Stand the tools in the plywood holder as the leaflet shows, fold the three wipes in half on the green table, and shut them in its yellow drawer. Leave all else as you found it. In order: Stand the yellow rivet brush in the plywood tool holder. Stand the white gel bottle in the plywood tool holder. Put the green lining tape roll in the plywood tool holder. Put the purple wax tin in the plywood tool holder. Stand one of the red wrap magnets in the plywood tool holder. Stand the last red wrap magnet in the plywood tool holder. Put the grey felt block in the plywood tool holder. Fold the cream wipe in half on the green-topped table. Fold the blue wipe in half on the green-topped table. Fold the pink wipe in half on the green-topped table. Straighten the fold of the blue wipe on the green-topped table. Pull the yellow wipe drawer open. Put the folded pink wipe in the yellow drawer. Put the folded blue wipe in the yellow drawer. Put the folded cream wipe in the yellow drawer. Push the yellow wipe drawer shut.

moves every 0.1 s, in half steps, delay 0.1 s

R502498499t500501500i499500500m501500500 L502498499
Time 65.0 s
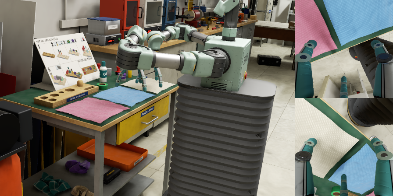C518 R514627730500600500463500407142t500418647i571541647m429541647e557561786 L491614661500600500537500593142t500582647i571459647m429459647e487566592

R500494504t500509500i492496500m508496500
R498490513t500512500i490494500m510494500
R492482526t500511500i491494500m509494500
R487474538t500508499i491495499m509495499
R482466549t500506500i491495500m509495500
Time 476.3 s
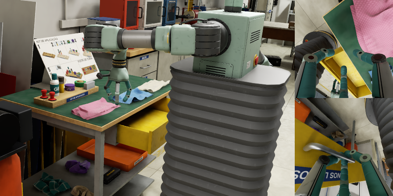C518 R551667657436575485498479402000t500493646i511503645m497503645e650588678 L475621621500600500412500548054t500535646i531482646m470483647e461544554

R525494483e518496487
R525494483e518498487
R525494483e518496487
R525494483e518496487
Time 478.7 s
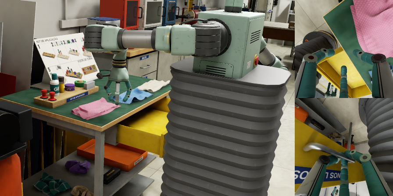C518 R564667650436575485498479402000t500493646i511503645m497503645e662586666 L475621621500600500412500548054t500535646i531482646m470483647e461544554

hold
R507492492t500515491i482493489m514490489
R503490494t500502496i493499495m502497496e501502495
Rt500487500i506507500m486506501e501502495
Rt500482500i512510501m480510502
Rt500480501i512511501m481511503
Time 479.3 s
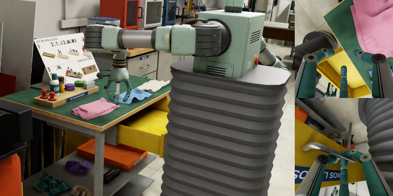C518 R564666650436575485497479402004t500490645i513503645m495503644e662587665 L475621621500600500412500548054t500535646i531482646m470483647e461544554

Rt500484500i509508501m488507502
Rt500491500i503503500
R498498501t500500501
Rt500504501i499499500
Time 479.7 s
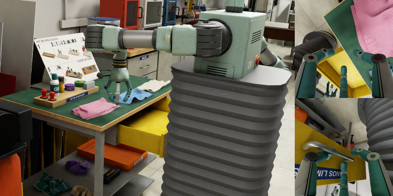C518 R564666650436575485497478402041t500469646i525514647m477514647e663586665 L475621621500600500412500548054t500535646i531482646m470483647e461544554

Rt500504500
hold
hold
hold
hold
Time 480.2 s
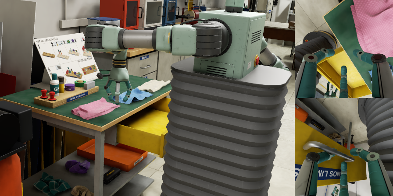C518 R564666650436575485497478402039t500473646i524514647m476514647e663586665 L475621621500600500412500548054t500535646i531482646m470483647e461544554

R502492499
R502488499e502498496
R503480501e506496494
R501474502e509494492
R504466502e512490493
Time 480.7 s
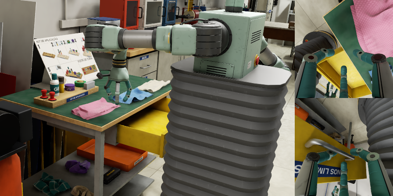C518 R564663650436575485497478402039t500473646i524514647m476514647e664586664 L475621621500600500412500548054t500535646i531482646m470483647e461544554

R506460503e516486491
R510454506e520482491
R513452506e520474498
R515452510e518466508
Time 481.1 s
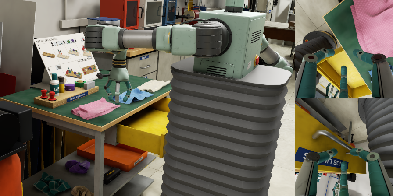C518 R565658651436575485497478402039t500473646i524513647m476514647e666583663 L475621621500600500412500548054t500535646i531482646m470483647e461544554

R518454511e517460513
R519456510e518462508
R519460510e521468500
R516462507e518472499
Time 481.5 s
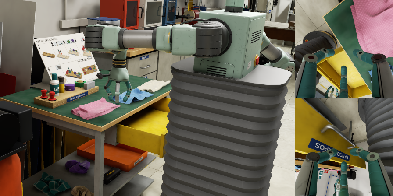C518 R569650653436575485497478402039t500473646i524513647m476514647e670576663 L475621621500600500412500548054t500535646i531482646m470483647e461544554

R513468506e514474504
R511474503e510480501
R509482504e508488498
Re505494497
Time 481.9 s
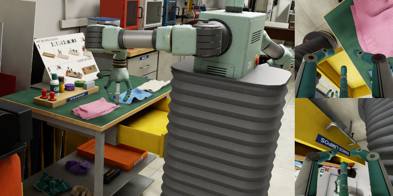C518 R570646654436575485497478402039t500473646i524513647m476514647e672573663 L475621621500600500412500548054t500535646i531482646m470483647e461544554

hold
R501496497
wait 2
R497490502t500496500i504502500m496502500 L499496498
R489482509t500492500i507504500m493504500 L496492500
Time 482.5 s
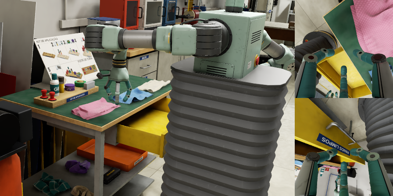C518 R571645655436575485497478402039t500473646i524513647m476514647e673572663 L475621621500600500412500548054t500535646i531482646m470483647e461544554

R479470516t500493500 L491486501
R467464523 L487482501
R451460528 L480478502
R435460531 L476476502
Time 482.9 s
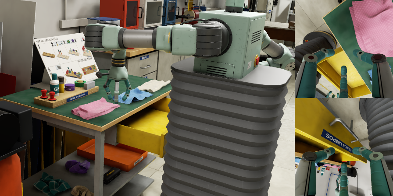C518 R568641657436575485497478402053t500465647i530517647m470517647e671572665 L474619621500600500412500548054t500535646i531482646m470483647e461543554

R419462531e434534561 L474472503
R408466528500498500500e417540569 L472470504
R398470524504490495500e397536585 L471468505
R396472523509482492500e381538585 L471468505
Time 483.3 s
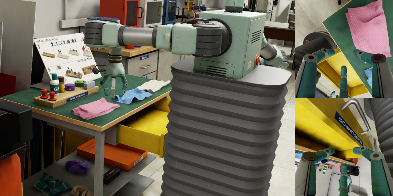C518 R553635663436575485497478402054t500465647i530517647m469518647e658579678 L469615622500600500412500547054t500535646i531482646m470483647e461540554

R399472521514474488500e369530585 L471470505
R403470519514470488500 L472472504
R405464516514468485500 L472472504
R404458514515466487500 L472472504
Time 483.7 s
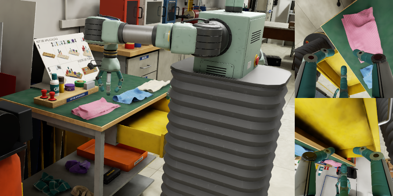C518 R539632666443580482508484402054t500465647i530517647m469518647e642583688 L464611624500600500412500548054t500535646i531482646m470483647e461537554

R402452510517466486500 L471472505499500498500
R400446507517466486500 L468472505
R400440502516464484500 L466474506
R401436500516464484500 L468474505
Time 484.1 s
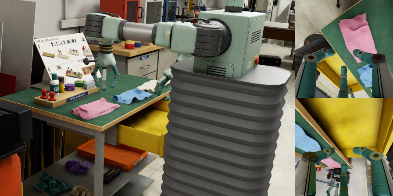C518 R521625668455587479528492404054t500465647i531517647m469518647e611584698 L458606625501600499412501548054t500535646i531482646m470483647e461534556

R404432498516464484500 L466476506
R406432497517464486500 L466474506
R405432495519464485500 L466474506
R405434495519464485500 L466474506
